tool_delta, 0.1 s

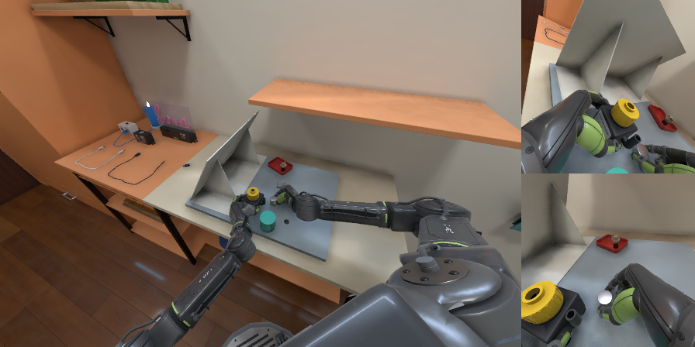R 58 574 471, -59 77 25, 40 0 92, 15, tips 15 24 125, 15 65 126, 7 43 74, -10 40 66, -21 39 60. L -37 552 435, 52 42 75, 83 -1 -56, 60, tips 14 -11 124, 24 -86 125, 6 -86 126, -10 -43 56, -22 -42 51. Base. Head -25 42. Camera 608, 0 67 74, 100 0 0

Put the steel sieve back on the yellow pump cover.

R500500499500500500485t502515496i503483494m500500497r500500497l500500498 L500500500500500500485t504453486i498525496m499525494r500501500l500500500 B500500500
